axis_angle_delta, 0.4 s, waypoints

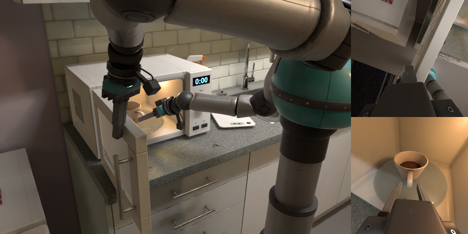R 567 -293 103, 84 -23 -50, -28 -96 -2, 40. L 412 157 271, 21 -4 -98, -21 -98 0, 0. Camera 74 678 573, 32 -86 -40, -94 -35 0

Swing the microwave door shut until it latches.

right position: -15.0 1.7 0.4; rotation: 0.01 0.10 -0.99 0.5
left position: -8.1 -13.8 -0.1; rotation: -0.18 -0.53 -0.83 14.8
